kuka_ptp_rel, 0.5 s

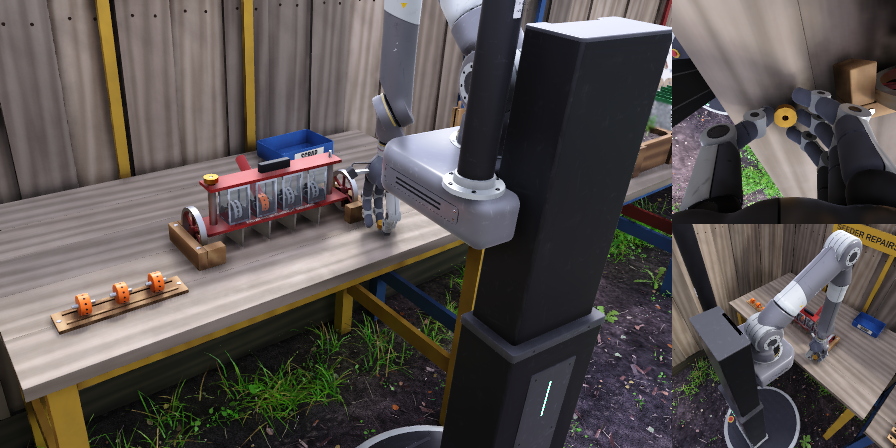R joints 7 46 0 134 28 0 -18, 400 -43 33, 0 0 -100, 96 -29 0, 26, tips 0 -24 176, 30 19 177, 0 25 178, -30 15 177. Torso joints 898. Base. Camera -634 756 719, 74 -48 -47, -52 -85 4

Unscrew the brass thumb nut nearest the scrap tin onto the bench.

PTP_REL {A1 0.24, A2 1.62, A3 0.21, A4 -0.91, A5 0.25, A6 -0.57, A7 0.40}
GRIP(10.5)
SET_thumb({thumb_x 0.0, thumb_y -0.2, thumb_z 0.2})
SET_index({index_x 0.0, index_y 1.0, index_z -0.1})
SET_middle({middle_x 0.0, middle_y 2.1, middle_z 0.8})
SET_ring({ring_x 0.0, ring_y 1.2, ring_z 1.3})
